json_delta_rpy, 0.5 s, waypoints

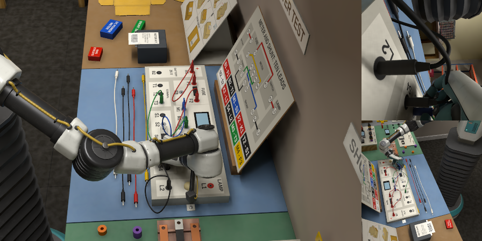R 332 -481 43, 61 38 -70, -37 91 17, 0, tips 11 38 105, 18 58 110, 6 45 63, -10 43 56, -22 42 51. Base. Camera -517 -976 1131, 64 34 -69, 50 -87 3

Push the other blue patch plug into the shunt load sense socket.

{"arm": {"position": {"x": -3.1, "y": 1.0, "z": -4.1}, "rotation": {"roll": 0.1, "pitch": 0.3, "yaw": -0.7}, "thumb": {"thumb_x": 7.9, "thumb_y": 5.5, "thumb_z": -4.0}, "index": {"index_x": 2.6, "index_y": -8.6, "index_z": -8.0}, "middle": {"middle_x": 0.0, "middle_y": -1.0, "middle_z": 7.1}, "ring": {"ring_x": 0.0, "ring_y": -2.0, "ring_z": 4.1}, "little": {"little_x": 0.6, "little_y": -1.6, "little_z": 3.6}}, "base": {"forward": 0.0, "left": 0.2, "turn_left": 0.0}}
